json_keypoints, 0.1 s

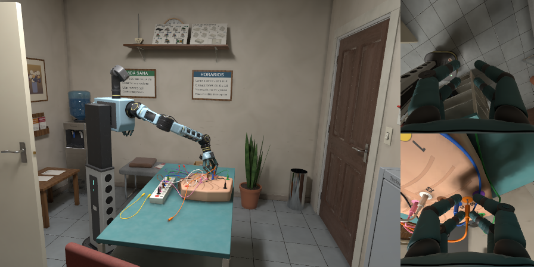R 285 -726 112, -11 -42 -90, 98 -20 -3, 18, tips 18 -17 131, 19 17 131, -19 11 131, -19 -11 131. L 372 317 207, 0 10 -100, 100 0 0, 24, tips 19 20 131, 19 -20 131, -19 -20 131, -19 21 132. Base. Camera -1079 -1677 693, 77 60 -19, 62 -79 2
{"right": {"points": [297.9, -675.0, 219.9, 266.2, -722.2, 112.5, 303.4, -729.8, 111.5], "thumb": [18.2, -16.9, 130.9], "index": [18.6, 17.3, 130.9], "middle": [-18.6, 11.0, 130.7], "ring": [-18.6, -11.0, 131.0]}, "left": {"points": [371.6, 305.6, 326.3, 393.5, 317.4, 206.9, 349.8, 317.3, 206.9], "thumb": [18.6, 20.0, 131.5], "index": [18.6, -19.9, 131.2], "middle": [-18.6, -20.3, 131.4], "ring": [-18.6, 20.7, 131.6]}, "base": [0.0, 0.0, 0.000]}

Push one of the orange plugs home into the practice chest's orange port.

{"right": {"points": [297.2, -674.8, 215.3, 265.3, -721.9, 108.0, 302.5, -729.4, 106.9], "index": [18.6, 17.3, 130.8], "middle": [-18.6, -2.5, 124.6], "ring": [-18.6, 3.3, 124.4]}, "left": {"points": [371.6, 305.8, 326.6, 393.5, 317.5, 207.2, 349.9, 317.4, 207.1], "index": [18.6, -20.0, 131.2], "middle": [-18.6, -20.2, 131.3], "ring": [-18.6, 20.4, 131.5]}, "base": [0.1, 0.1, 0.000]}
